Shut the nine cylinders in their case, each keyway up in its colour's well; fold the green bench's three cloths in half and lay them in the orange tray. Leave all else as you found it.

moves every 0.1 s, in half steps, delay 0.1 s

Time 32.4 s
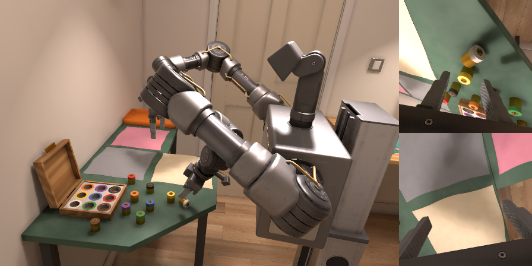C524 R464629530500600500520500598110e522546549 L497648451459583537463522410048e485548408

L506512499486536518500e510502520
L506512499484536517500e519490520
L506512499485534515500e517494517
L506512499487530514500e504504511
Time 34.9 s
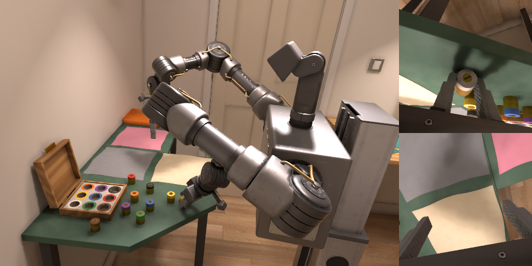C524 R464629530500600500520500598110e522546549 L498661452460582541429500430028e483560417

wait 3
L500496500
L500494500
L500488500
L498484500
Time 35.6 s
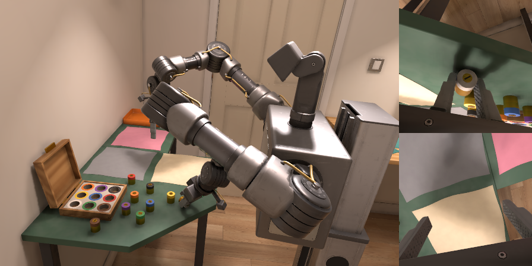C524 R464629530500600500520500598110e522546549 L498660452460582541429500430028e483559416

L498480502
L496480501
L495478503
L493480503
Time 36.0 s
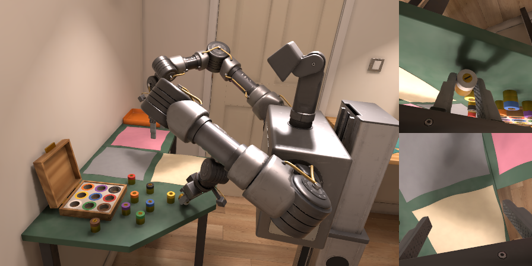C524 R464629530500600500520500598110e522546549 L498657452460582541429500430028e483557414

L496486501
hold
hold
hold
